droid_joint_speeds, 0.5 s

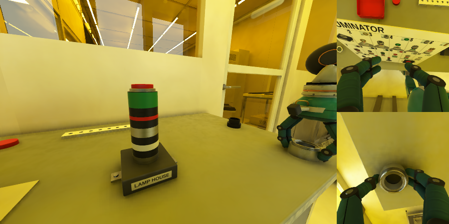R joints 97 120 -108 119 95 -62 26, 299 -508 23, -1 -1 -100, 98 -18 -1, 53, tips 0 -35 145, 12 35 147, -12 36 147. L joints 125 106 -72 125 -65 98 -41, 359 330 306, 24 0 -97, 0 -100 0, 51, tips 0 35 145, 12 -33 146, -12 -34 146. Torso joints 450. Base. Camera 191 -38 194, 89 -39 -22, -40 -91 0

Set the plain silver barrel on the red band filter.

[0.09, 0.04, 0.02, 0.03, 0.02, -0.10, -0.06, 0.71, 0.000, 0.011, -0.005, 0.000, -0.012, -0.003, 0.000, -0.012, -0.004, 0.00, 0.00, 0.00, 0.00, 0.00, 0.00, 0.00, 0.59, 0.000, 0.000, 0.000, 0.000, 0.000, 0.000, 0.000, 0.000, 0.000, -0.001, 0.000, 0.000, 0.000]
